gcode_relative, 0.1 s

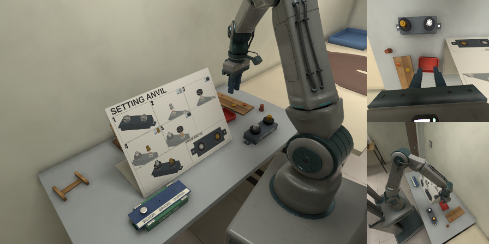R 422 -276 171, 0 0 -100, 14 99 0, 28. Base. Camera 38 530 647, 51 -63 -59, -79 -61 -2

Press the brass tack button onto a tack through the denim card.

G91 G1 X8.9 Y-20.5 Z-5.0 A0.1 B0.1 C-0.8 S28.4
